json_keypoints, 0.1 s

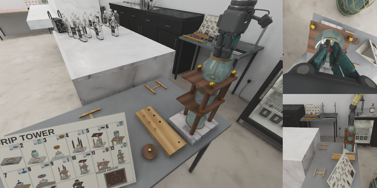R 453 -470 1181, 0 -2 -100, 44 90 -2, 10. Camera 480 78 1382, 39 -67 -64, -87 -50 0
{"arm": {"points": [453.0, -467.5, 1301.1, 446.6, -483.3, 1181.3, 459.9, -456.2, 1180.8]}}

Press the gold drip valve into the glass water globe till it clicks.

{"arm": {"points": [452.9, -467.7, 1300.0, 444.3, -488.0, 1180.4, 462.2, -451.7, 1179.8]}}
